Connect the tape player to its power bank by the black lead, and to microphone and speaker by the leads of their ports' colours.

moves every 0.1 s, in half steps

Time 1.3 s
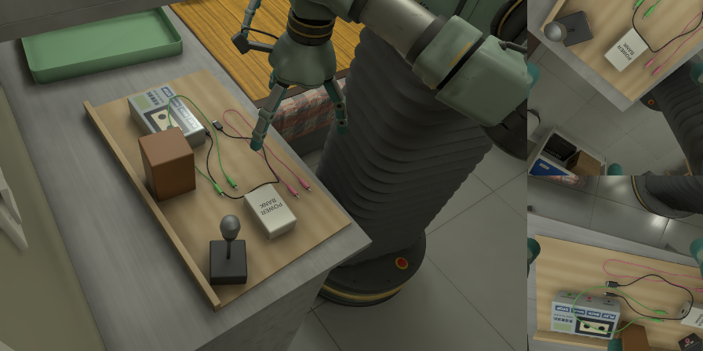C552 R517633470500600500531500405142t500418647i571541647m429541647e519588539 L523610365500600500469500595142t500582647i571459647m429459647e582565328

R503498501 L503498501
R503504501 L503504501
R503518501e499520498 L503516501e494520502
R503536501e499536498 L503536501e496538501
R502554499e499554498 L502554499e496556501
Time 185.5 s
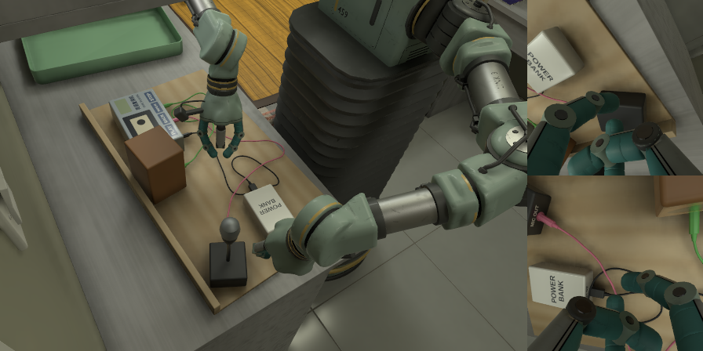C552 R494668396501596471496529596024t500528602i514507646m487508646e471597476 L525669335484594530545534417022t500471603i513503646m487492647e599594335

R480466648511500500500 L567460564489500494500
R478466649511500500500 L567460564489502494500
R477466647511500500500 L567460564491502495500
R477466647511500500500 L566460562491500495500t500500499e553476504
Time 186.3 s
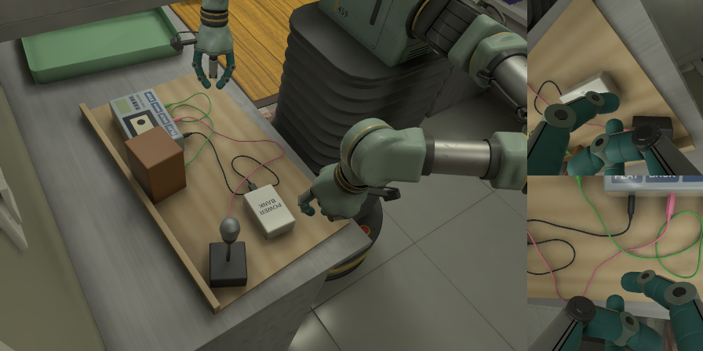C552 R487658441500598481496519598024t500528602i514507646m487508646e462585514 L545658353489598519546522414022t500471602i513503646m487492647e620587336

R486474609 L542474541t500500501
R490482573 L531480529495500498500
R495490541
R498494516502500499500e504490509
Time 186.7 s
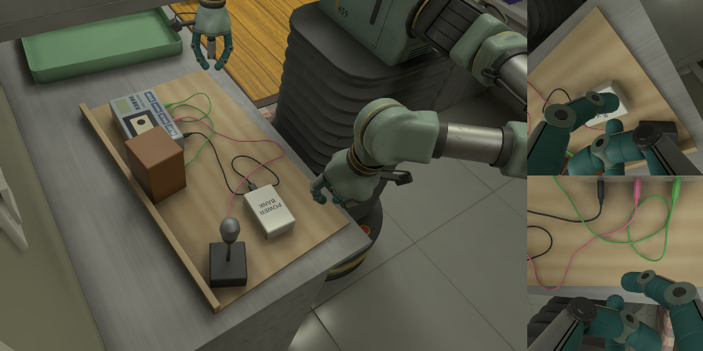C552 R485655452500599483496517599023t500528602i514507646m487508646e463583527 L550655357490598517547519414022t500471603i513503646m487492647e624587337

hold
L501498502t500500499
hold
hold
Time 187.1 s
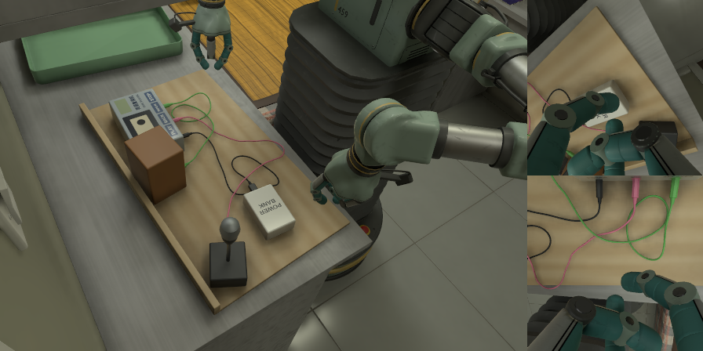C552 R485655453501599484496516599024t500528602i514507646m487508646e463582528 L550655357491598517547519414022t500471602i513503646m487492647e624587337

R501498504
hold
Lt500500501
hold
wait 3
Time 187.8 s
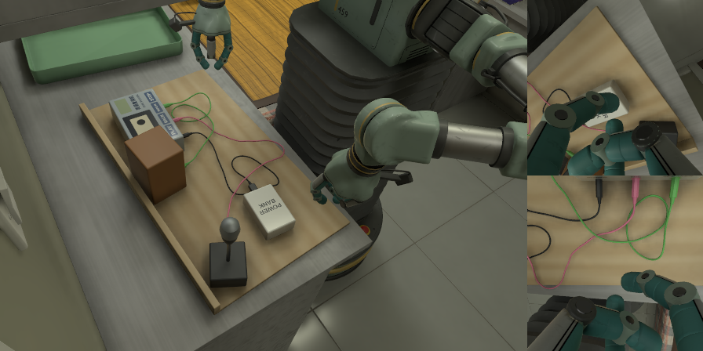C552 R485655453501599484496516599024t500528602i514507646m487508646e463582528 L550655357491598517547519414022t500471603i513503646m487492647e624587337

Lt500500499
hold
hold
hold
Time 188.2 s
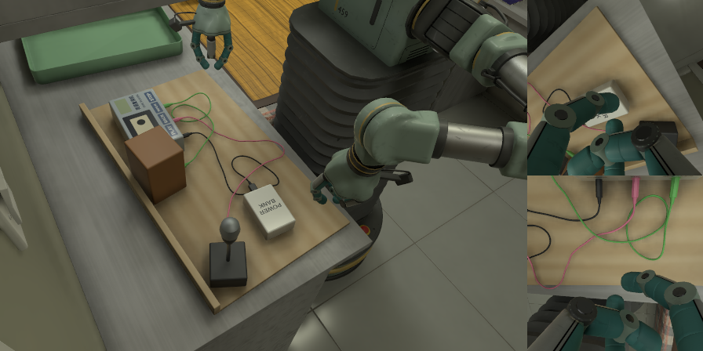C552 R485655453501599484496516599023t500528602i514507646m487508646e463582528 L550655357491598517547519414022t500471602i513503646m487492647e624587337

hold
Lt500500501
hold
hold
hold
hold
Lt500500499
hold
hold
hold
hold
Lt500500501
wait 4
Lt500500499
done
